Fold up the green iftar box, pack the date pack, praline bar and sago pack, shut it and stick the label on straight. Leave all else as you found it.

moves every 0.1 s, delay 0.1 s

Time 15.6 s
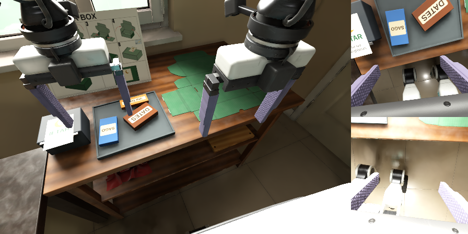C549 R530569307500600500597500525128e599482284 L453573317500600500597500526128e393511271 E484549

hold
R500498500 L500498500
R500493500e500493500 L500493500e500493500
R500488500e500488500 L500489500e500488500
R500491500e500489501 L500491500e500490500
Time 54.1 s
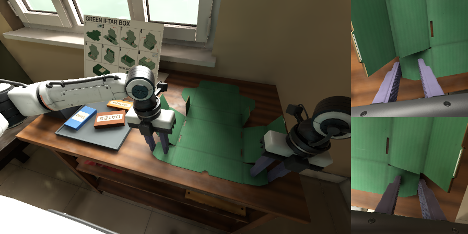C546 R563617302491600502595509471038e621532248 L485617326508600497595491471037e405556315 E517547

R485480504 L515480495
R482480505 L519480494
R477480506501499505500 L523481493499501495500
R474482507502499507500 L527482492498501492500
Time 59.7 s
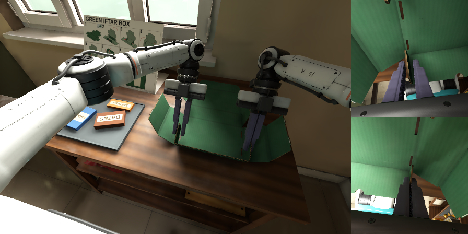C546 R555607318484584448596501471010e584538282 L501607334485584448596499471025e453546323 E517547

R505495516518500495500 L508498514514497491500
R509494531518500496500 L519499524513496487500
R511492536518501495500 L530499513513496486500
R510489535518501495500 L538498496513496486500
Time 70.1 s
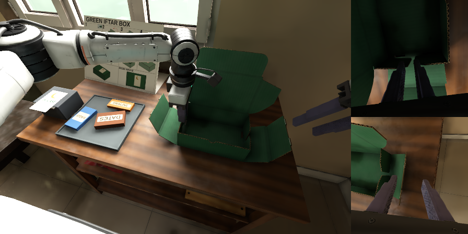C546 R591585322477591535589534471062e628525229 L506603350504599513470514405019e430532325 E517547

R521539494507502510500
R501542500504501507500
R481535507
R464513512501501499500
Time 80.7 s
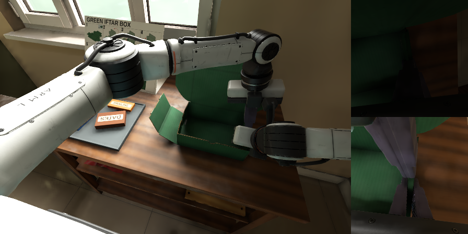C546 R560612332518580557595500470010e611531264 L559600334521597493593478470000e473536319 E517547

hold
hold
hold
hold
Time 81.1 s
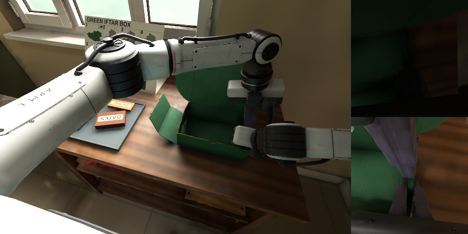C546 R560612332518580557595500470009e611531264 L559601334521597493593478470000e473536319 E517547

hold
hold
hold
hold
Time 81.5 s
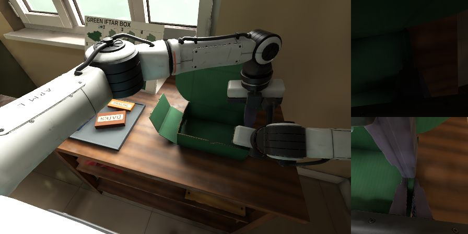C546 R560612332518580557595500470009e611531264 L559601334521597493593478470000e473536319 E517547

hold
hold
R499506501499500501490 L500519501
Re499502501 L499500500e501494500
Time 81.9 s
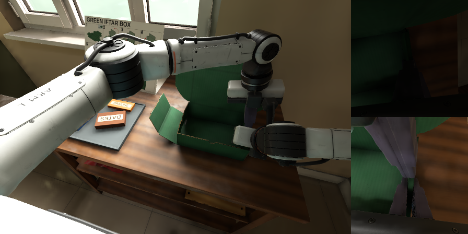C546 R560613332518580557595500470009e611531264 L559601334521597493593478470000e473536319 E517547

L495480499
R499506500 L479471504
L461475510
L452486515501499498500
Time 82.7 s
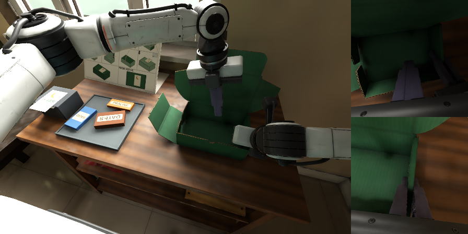C546 R559612332518580557595500470009e610530264 L531588341527596498592473471000e443529325 E517547

L449494515502499495500
L448495516503499495500
L449495516503498495500e445504483
L449495515503498495500e450502480
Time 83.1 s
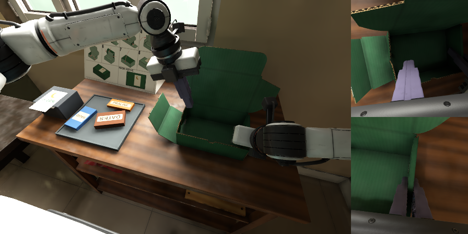C546 R559612332518580557595500470009e610530264 L508585348536593504590467472000e417531323 E517547

L449495515503498495540e453504477
L449497516503498495540e456507474
L449500516503499495540e460505472
L450506515503499495540
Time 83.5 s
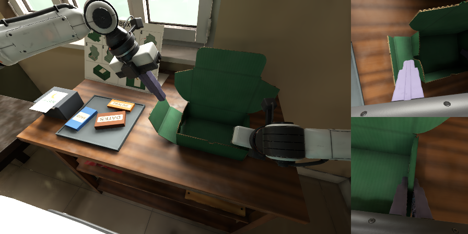C546 R559613332518580557595500470009e610530264 L486583355543590509588461473000e395534313 E517547

L453512514503498494540
L463528511502498494536
L477541508503498495500
L499544502
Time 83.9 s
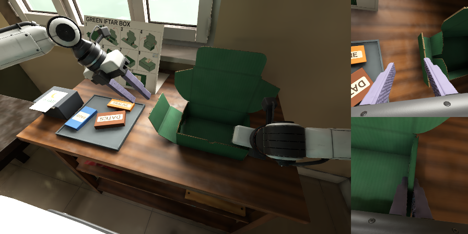C546 R559612332518580557595500470009e610530264 L468592361551585514584454473062e381537300 E517547

L519537495
L536514490501499500500
L544493487501499499500e513498515
L542487488501498493500
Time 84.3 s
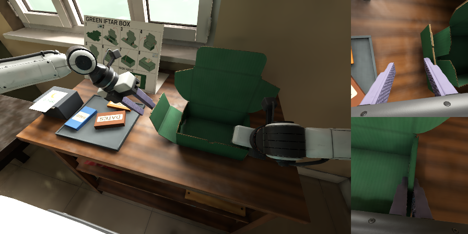C546 R559612332518580557595500469009e610530264 L478602358552584516584453473061e382542301 E517547

L535494489500498487500
L531500490499498485500
L530503491500498487500
L528507492501498493500
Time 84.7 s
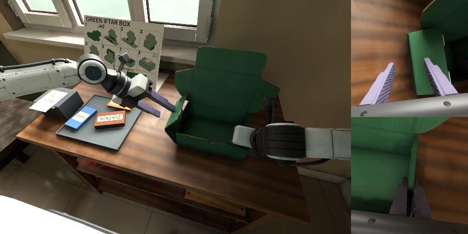C546 R559612332518580557595500470009e610530264 L493599353566573518575439476062e384543303 E517547

L524510492501499498494
L522509493502499503500
L520506493503499508491
L518504494505499513500e527494522
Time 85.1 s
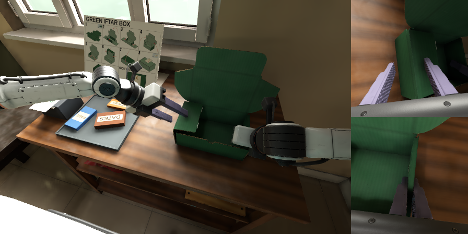C546 R559612332518580557595500470009e610530264 L503602350566571523575438476054e388546306 E517547

L515504496507499516496
L511503497508499517500
L507504499509498518496
L503504500510498517500
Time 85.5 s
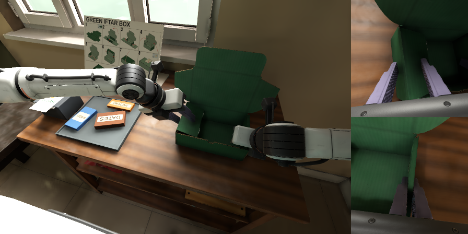C546 R559613332518580557595500470009e610530264 L509604348548582532587460472046e400544315 E517547

L503504500510499516493
L501506500509499515500
L501507500510500513490
L499510501510500511490e525499507
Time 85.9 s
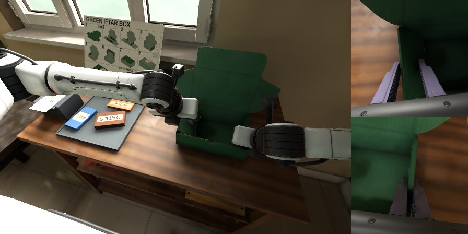C546 R560613332519580557595500469009e610530264 L508605348526584547595487471031e415542322 E517547

L499512500508500509490e521501505
L498512500504501505500e510503502
L498514500500501501490
L496515500498501500490
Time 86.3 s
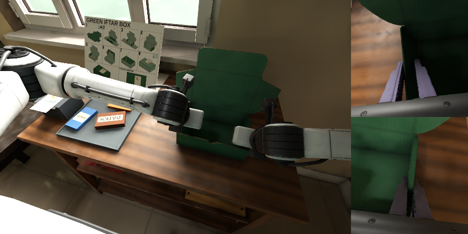C546 R560613332519580556595500469009e610531264 L508607349518580557595500470022e423542324 E517547

L495516500498500501491
L495515500498500501492
L496512500497500501493
L496510500498500501493
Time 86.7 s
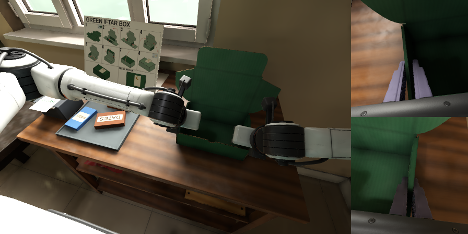C546 R559613332519580557595500469009e610530264 L506608349519580557595500469013e421542324 E517547

L497509500498499501494
L497509500498499502495
L497509500498500502495
L498508499498500502495
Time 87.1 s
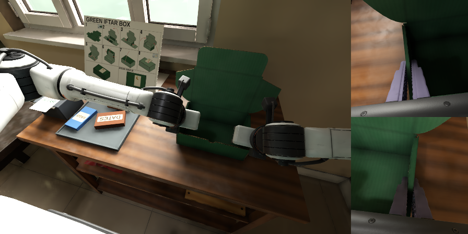C546 R560613332519580557595500469009e610530264 L506608349519580557595499469009e420542324 E517547

hold
L498508499
L498508499498499501500
hold
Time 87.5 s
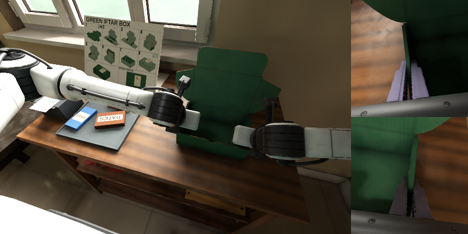C546 R560613332519580557595500469009e610530264 L506608349519580557595500469008e420542324 E517547

hold
hold
hold
hold
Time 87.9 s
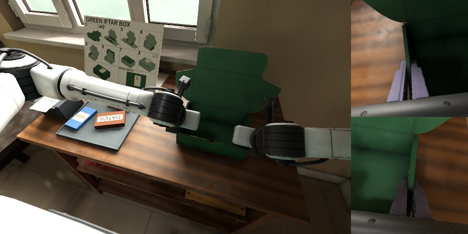C546 R560613332519580557595500469009e610530264 L506608349519580557595500469008e420542324 E517547

R497504498499499501519
R497501496
R494489487
R491474478
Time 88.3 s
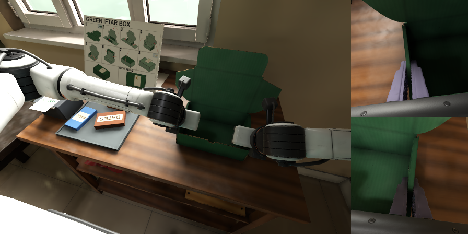C546 R560612331519580556595500468009e610530264 L506608349519580557595500468008e420542323 E517547

R487462473
R490463477498499502472
R477476498493499505500
R462490520487498508500
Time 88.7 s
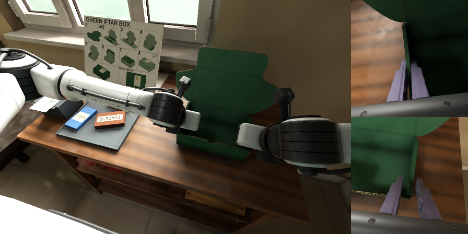C546 R554597322517582555595501469028e611523261 L506608349519580557595500469008e420542324 E517547

R454496531485498510500
R453496532486498511500
R454496531486498511500
R454496531486499511500
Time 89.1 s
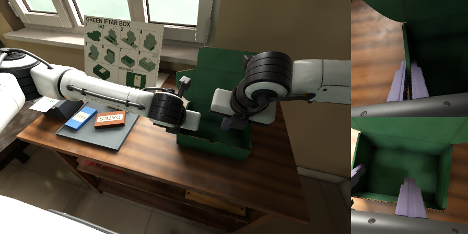C546 R535595334504593537595508470000e599521272 L506608349519580557595500469008e420542324 E517547

R454496532486499511500
R455498531486498511500
R457507525487498511500
R463514518488499510500
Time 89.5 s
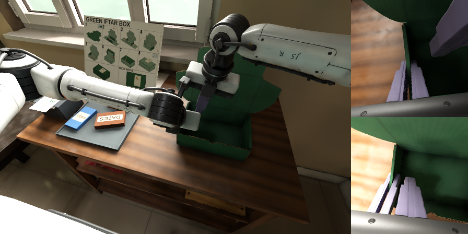C546 R516594347488598515594517470000e580526283 L506608349519580557595500469008e420542324 E517547

R478512511493499507500
R493505505498500503500
hold
hold
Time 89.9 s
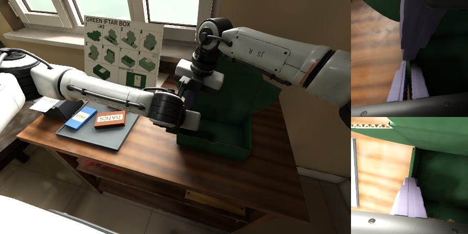C546 R507597351480598506592521468000e567532288 L506608349519580557595500469008e420542324 E517547

hold
hold
R501501501
R501501502
hold
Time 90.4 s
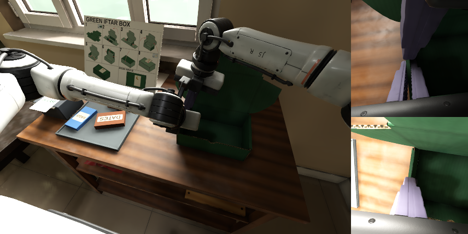C546 R508597351480598506592521468000e567532288 L506608349519580557595500469008e420542324 E517547

hold
hold
R500508500 L499510504498499501508
R500514500 L501512506
R500517501 L501514504
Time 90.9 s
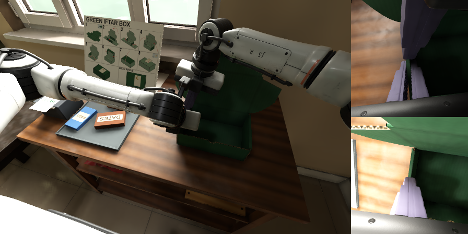C546 R508598351480598507592521468000e567533288 L506608350518580557595500469008e421542324 E517547

R500519501 L500516503
R500522501 L500517502498500500508
R500524501 L500517502
R500523501 L500515502498500501508
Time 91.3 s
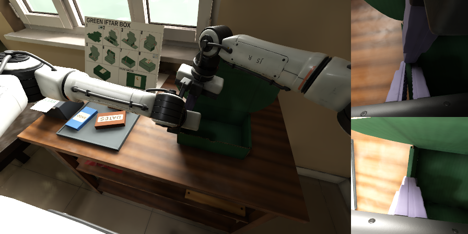C546 R508601352479597507592522469000e568534288 L507610351518580557595500470010e421544324 E517547

hold
L500511502
R500523501 L500510501
hold
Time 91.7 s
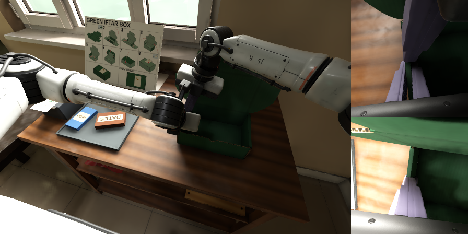C546 R508601352478597507592523469000e568535288 L507612351518580557595500469010e421545324 E517547

hold
hold
hold
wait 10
R502502500498505497500 L500508501499500501490
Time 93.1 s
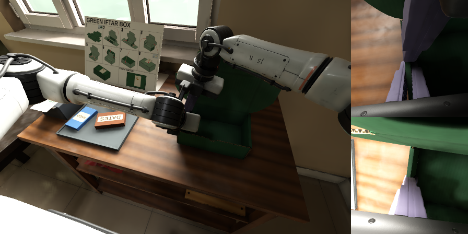C546 R508601352478597507592523469000e568534288 L507612351518580557595500470009e421545324 E517547

R507482499497510496500 L500508501499500501519
R522473494498512497500 L499506500
R537475487499512497500 L498499497499500500500
R546484484498512497500e540485487 L496487489
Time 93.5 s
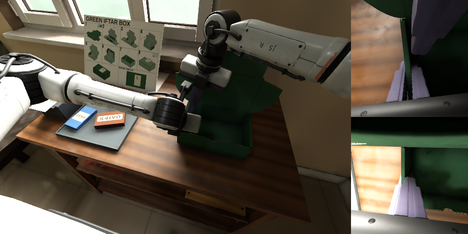C546 R515593349484598507588518456000e571529287 L507613350518581556595500470009e422545323 E517547

R548489483497511498534e540486484 L494473481
R549490482497511498500e538489482 L492465475e495480499
R548491482497511498500 L490464475500500500540e493478500
R548492483497511497500 L482477488500500500540
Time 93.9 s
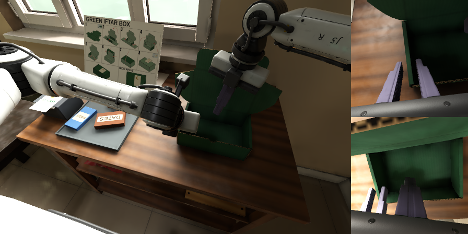C546 R535588341488599506579514441000e588524279 L504601341518581556595500469039e420540323 E517547

R548493483497511497500 L474492502499500501538
R548494484498512497500 L470499509498502502500
R549496484497512497500 L470500509498505503500
R549496484497511497500e524496478 L470500509496509504500
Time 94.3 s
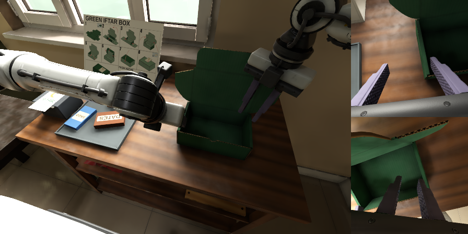C546 R556584333493600505568509427034e602521270 L493596342518582554594501467088e409535320 E517547

R549497484497511497500e523495476 L470500509494513506500
R549497485498511498500e521497477 L470499509494515507500
R549497485497511498500e519500477 L470500508494515507500
R549496484497512497500e517499477 L470499509494515507500
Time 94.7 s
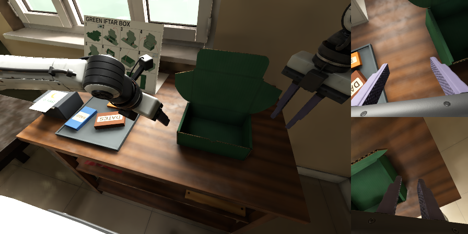C546 R577583326496600503555504417034e612521259 L480596346521587544586505449088e393533311 E517547

R546497485498511497500e514499480 L470500509494515508500
R528498491499506498500 L470499509494515508500
R510500497499502499500 L470500508494515507500
L469500509494515507500
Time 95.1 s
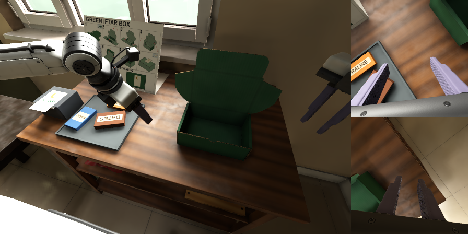C546 R592582321499600501544501410034e618520250 L467596350519593531571509430088e384532303 E517547

L469500509494515508500
L470499509494515508500
L471499509494516507500
L470499509494516507500
